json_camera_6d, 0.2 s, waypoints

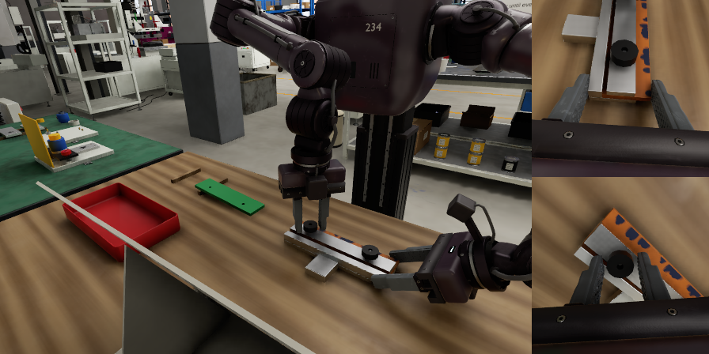R 85 89 602, 5 90 43, 99 -10 10, 35. L 203 150 518, -61 26 75, 65 -36 66, 63. Base. Camera 1240, -5 -90 -43
{"right": {"position": [0.085, 0.089, 0.602], "rotation": [-0.132, -0.422, 0.897, 0.990, -0.103, 0.097], "gripper": 0.035}, "left": {"position": [0.203, 0.150, 0.518], "rotation": [-0.443, -0.895, -0.051, 0.654, -0.362, 0.665], "gripper": 0.063}, "base": [0.000, 0.000, 0.000]}

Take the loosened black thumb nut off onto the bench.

{"right": {"position": [0.086, 0.090, 0.602], "rotation": [0.315, -0.426, 0.848, 0.948, 0.094, -0.305], "gripper": 0.012}, "left": {"position": [0.203, 0.150, 0.518], "rotation": [-0.443, -0.895, -0.051, 0.653, -0.361, 0.666], "gripper": 0.048}, "base": [0.000, 0.000, 0.000]}
